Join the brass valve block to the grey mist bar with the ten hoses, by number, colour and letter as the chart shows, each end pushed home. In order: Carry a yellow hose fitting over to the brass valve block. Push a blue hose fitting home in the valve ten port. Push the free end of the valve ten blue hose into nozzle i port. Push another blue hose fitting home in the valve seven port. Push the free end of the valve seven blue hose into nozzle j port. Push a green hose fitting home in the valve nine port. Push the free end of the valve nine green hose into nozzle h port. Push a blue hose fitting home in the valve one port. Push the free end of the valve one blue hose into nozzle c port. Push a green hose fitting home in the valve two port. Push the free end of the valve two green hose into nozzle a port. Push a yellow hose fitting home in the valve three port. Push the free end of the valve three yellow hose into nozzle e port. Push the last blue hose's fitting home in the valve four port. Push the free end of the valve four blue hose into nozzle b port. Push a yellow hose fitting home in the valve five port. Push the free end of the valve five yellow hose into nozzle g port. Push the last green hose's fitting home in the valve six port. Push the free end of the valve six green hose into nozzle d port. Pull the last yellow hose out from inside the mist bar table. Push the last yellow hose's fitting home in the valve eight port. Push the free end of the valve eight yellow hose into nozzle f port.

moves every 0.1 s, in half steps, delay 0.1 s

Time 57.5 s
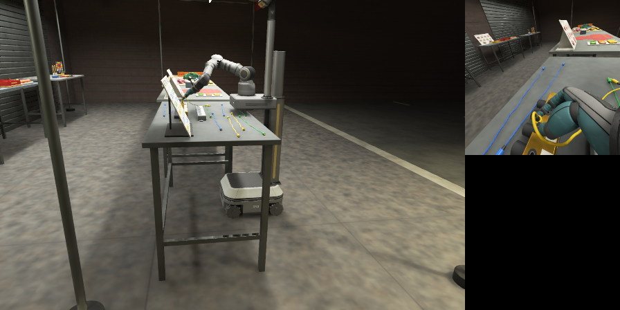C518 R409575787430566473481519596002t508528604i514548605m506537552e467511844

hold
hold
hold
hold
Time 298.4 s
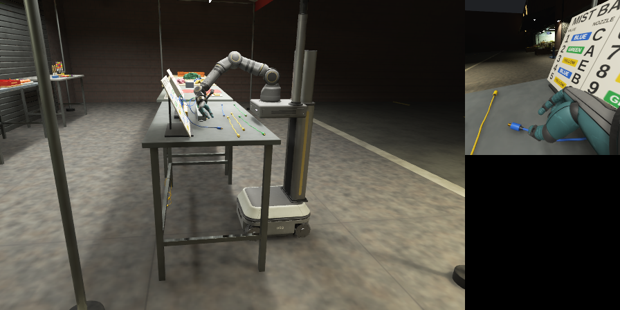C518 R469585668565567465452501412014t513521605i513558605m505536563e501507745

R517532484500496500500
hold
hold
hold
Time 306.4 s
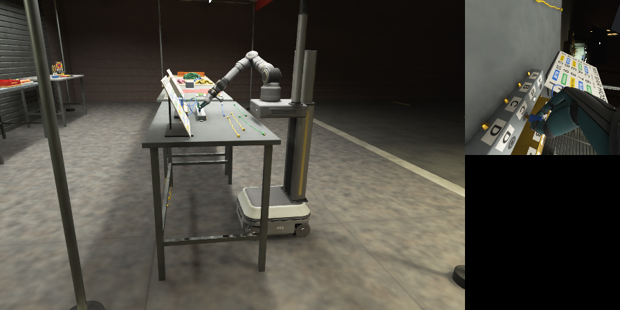C518 R446584742430572506492501400002t513529605i513550606m505538552e533504799

Rt503519493i503480492
Rt503520492i504478491
Rt503521492
Ri503478490
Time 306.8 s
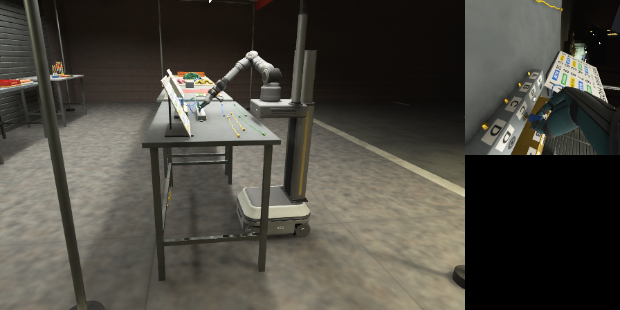C518 R446584742430572506492501400002t513529604i514550606m505538552e533504799

hold
hold
hold
R500504502
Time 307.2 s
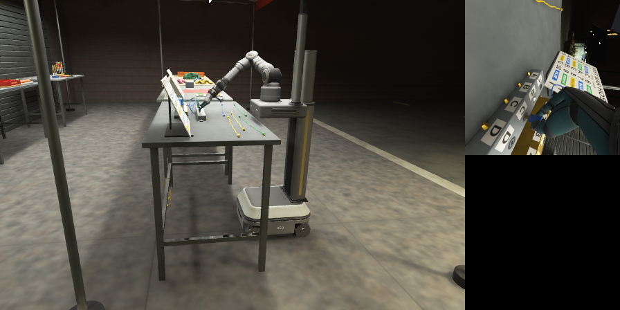C518 R446584742430572506492501400002t513529605i514549606m505538552e533504799

R499508504
R499512504
R499514504
R498514502
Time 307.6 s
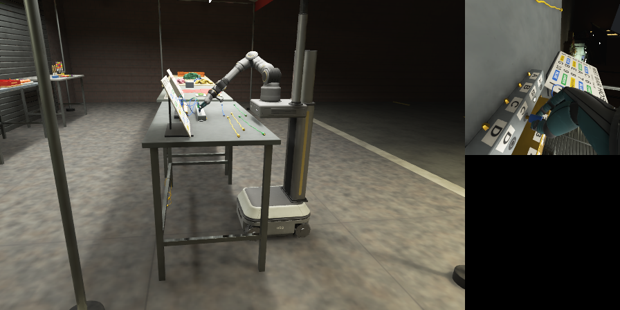C518 R446585742430571506492500400002t513529605i514549606m505538552e533505800

R498510502t505521491
hold
hold
R498504500t503510497i501489496
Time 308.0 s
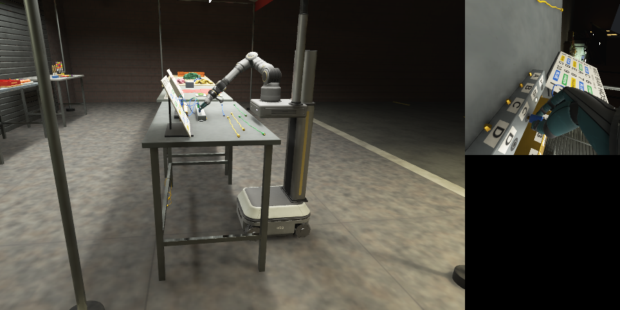C518 R446586742430571506492500400001t512530604i514550606m505538552e533506800

R498500500t500499500i500499500
R498498498498500498500t500499500i500501500
R498496500497500495500t500499500i500501500
R498490500489500492500t500499500i500502500
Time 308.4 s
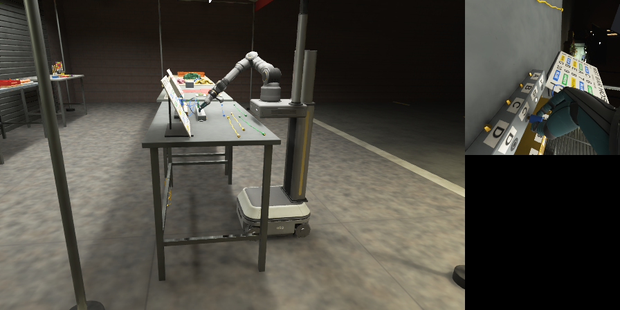C518 R446586742431572506492500400005t512527605i513551606m505538552e533505800

R498486502480500487500t500498500i500502500
R495482503474500484500t500497500i500503500
R495480505472498482500
R497484506480498487500t501500500m500500502
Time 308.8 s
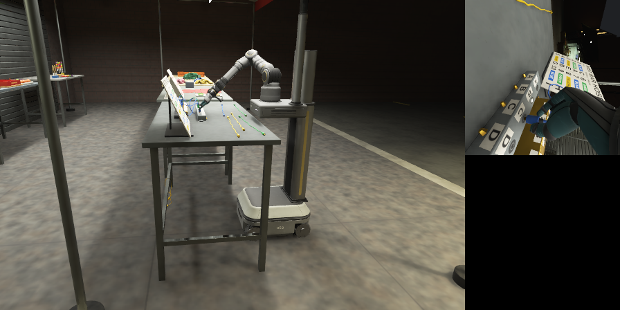C518 R446584742435576499491491401008t512525605i513554606m505538552e532502798

R497488504i500500499m500499505
Ri500499499m500500505
Rm500500504
Ri499499500m500500502
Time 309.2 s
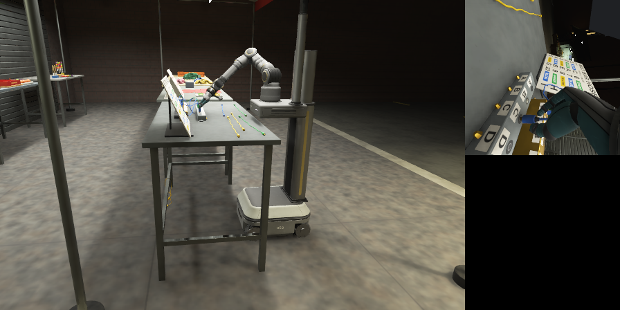C518 R445582742439579493492485402008t512525605i513554605m505537556e531499795

Rm500500502
Rm500500502
hold
R500502498m500500502
Rm500500502
hold
Rm500500502
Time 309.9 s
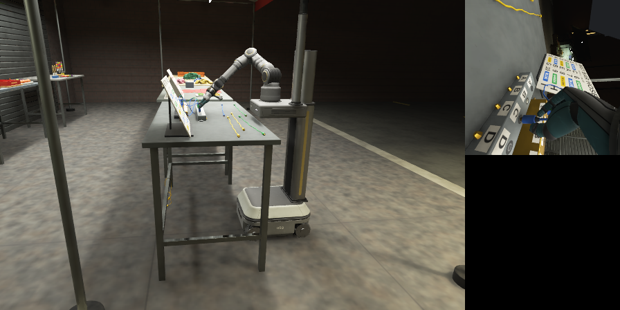C518 R446582742439579493492485402007t513525605i513553605m505537560e531499795

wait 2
R498498500t500506500i501494500
R498496500
Rt500502499i500498499
Rt500504498i500497498m500500499
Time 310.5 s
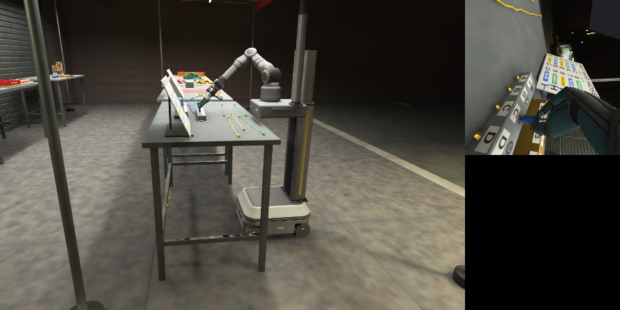C518 R445582742439579493492485402002t513528605i513550606m505537562e531499795

Rm500500497
Rt501504499i501496499
R500502502m500500497
R499506504m500500498
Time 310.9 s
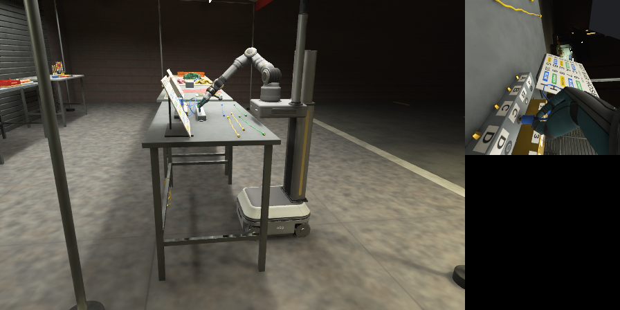C518 R445582742439579493492485402000t512530604i514548604m505537560e531499795

R499510504i500498500m500500498
R499514504
Rt501502500
R500510502
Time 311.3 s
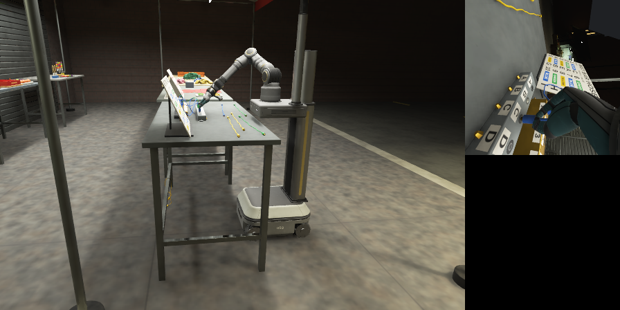C518 R445582742439579493492485402000t512531603i514548605m506537558e531500795

hold
R498508502
hold
hold
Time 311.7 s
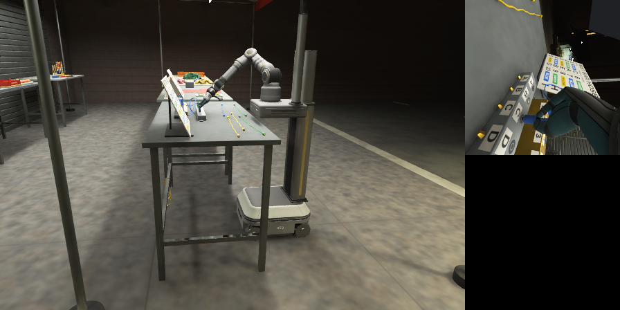C518 R446583742439579493492485402000t510532603i513549605m506537558e531500796

R498508502t503503499i501495498
R497510504t504508497i502490496m500500499
R497514504t505513496i503485494m500500498
R497516504
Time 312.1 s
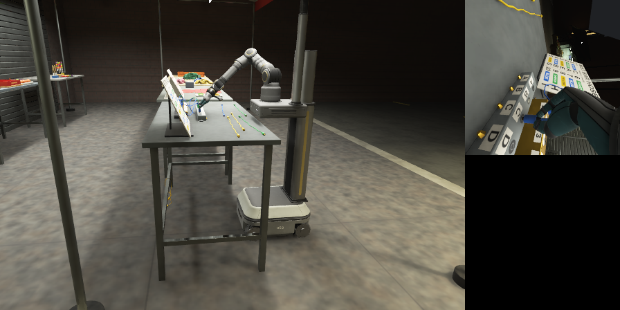C518 R446583743439579493492484402000t510533603i513549605m506537557e531500796

R497520504t504511496m500500498
R497522506m500500498
R497524508
R495526507t504505499i501489497
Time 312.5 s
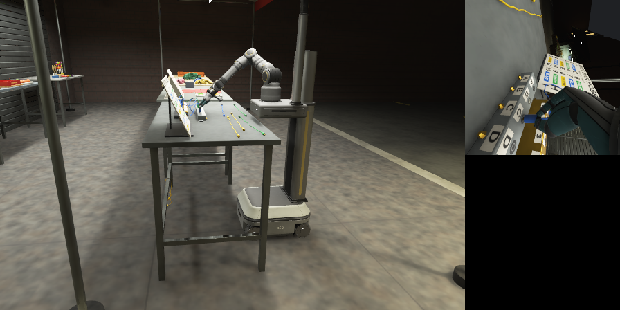C518 R446583742438578492492484402000t510535603i514549605m506537555e531501796

R495526507t504501500i500492498
Rm500500502
R493516505503502496500
R494506501
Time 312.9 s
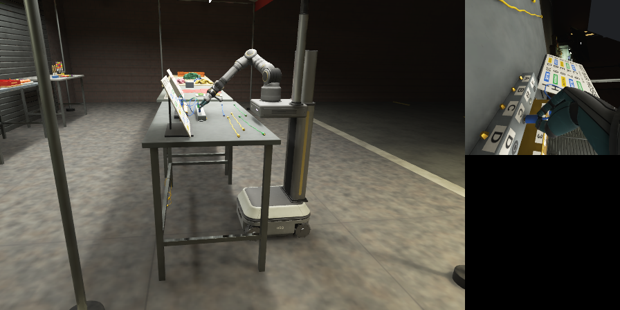C518 R446584743438578492492484402000t508535602i513552606m506537554e530502796

R496496497t508504500i502489497m500500501
Rt508506499
Rt507509497i502489496
hold
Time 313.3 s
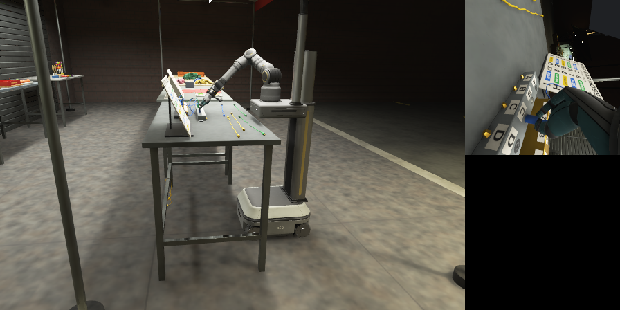C518 R446585743439579493491485402000t508532603i514550606m506537556e530501796

Rt506511496i502488495m500500499
Rt506512496i502487495m500500498
Ri502484494
hold
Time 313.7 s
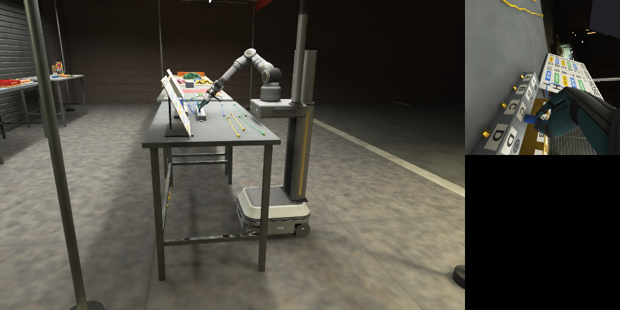C518 R445585743439579493491485402000t508533603i514550606m506537556e530501796

R500500500t506513495i502483493m500501498
hold
hold
hold
Rt506512496
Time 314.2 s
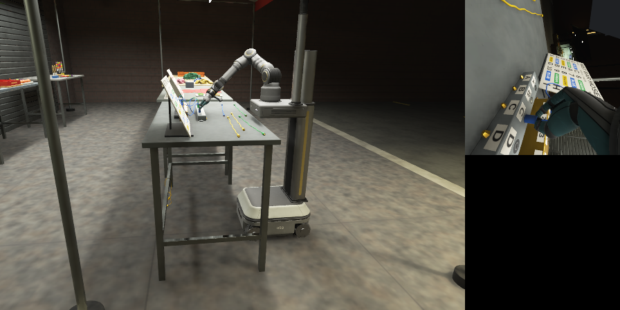C518 R446585743439579493491485402000t508533603i515550606m506538553e530501796

Rt505507498i500489496m500499502
Rt504497501i499499499m500500505
Rt504491502i499505500m500499508
Rt504491502i498506500m500499507
Rt505491501i498506500
Rt502496500i499503500
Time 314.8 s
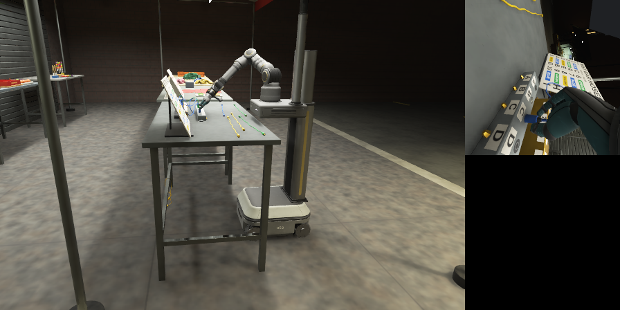C518 R446585743440579493491485402008t512525605i513554606m506536561e530501796

Rt500499500i499500500
Rt499501500i500499500
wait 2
R500498500
R498496500
R498488498
R499482496
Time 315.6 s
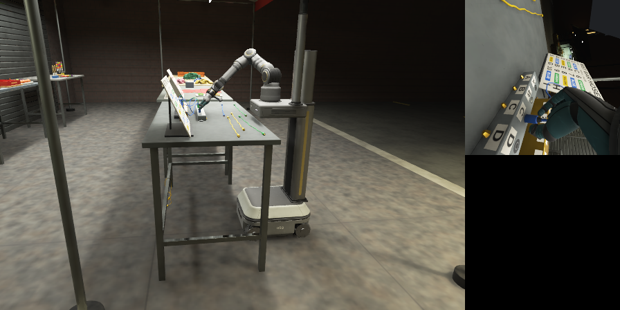C518 R446584743440579493491485402010t513523605i513556606m506536562e530500796

hold
hold
hold
hold
